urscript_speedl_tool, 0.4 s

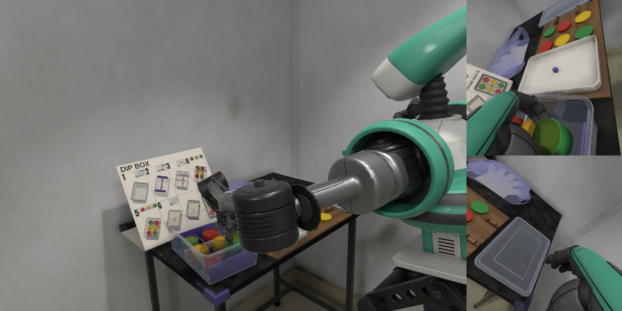R 560 342 1238, 0 100 1, -66 -1 75, 96, tips 15 -12 123, 21 106 124, 4 106 125, -13 107 122, -28 104 102. L -23 465 877, 1 100 -1, -26 -1 -97, 47, tips 14 -16 124, 24 -78 125, 6 -78 125, -10 -43 56, -22 -42 51. Base. Camera 1341, -1 24 97, 100 5 0

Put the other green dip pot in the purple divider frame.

speedl(in_tool([0.000, 0.000, 0.000, 0.00, 0.00, 0.00]), a=5) # right
rq_move(0) # right
set_thumb([0.000, 0.000, 0.000]) # right
set_index([0.000, 0.000, 0.000]) # right
set_middle([0.000, 0.000, 0.000]) # right
set_ring([0.000, 0.000, 0.000]) # right
set_little([0.000, 0.000, 0.000]) # right
speedl(in_tool([0.000, 0.001, 0.092, 0.00, 0.00, 0.00]), a=5) # left
rq_move(170) # left
set_thumb([0.000, 0.000, 0.000]) # left
set_index([0.002, -0.002, 0.000]) # left
set_middle([0.000, 0.000, 0.000]) # left
set_ring([0.000, 0.000, 0.000]) # left
set_little([0.000, 0.000, 0.000]) # left
set_base([0.000, 0.000, 0.000])
